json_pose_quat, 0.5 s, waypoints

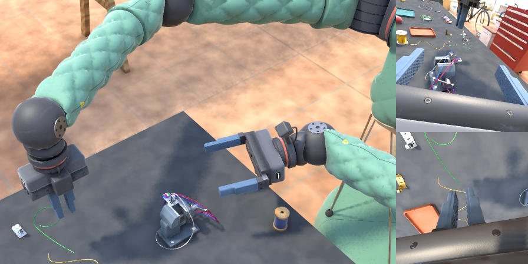R 1007 -323 905, 1 7 -100, -99 16 0, 14. L 746 -168 932, 83 -54 -11, -54 -84 0, 110. Camera 1305 328 1724, -52 -51 -68, -70 71 0
{"right": {"position": [1.007, -0.323, 0.905], "rotation": [0.027, -0.646, 0.762, 0.025], "gripper": 0.014}, "left": {"position": [0.746, -0.168, 0.932], "rotation": [0.187, 0.715, -0.213, 0.639], "gripper": 0.110}}

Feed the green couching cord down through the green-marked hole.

{"right": {"position": [1.031, -0.330, 0.842], "rotation": [0.004, -0.783, 0.622, 0.003]}, "left": {"position": [0.746, -0.167, 0.932]}}
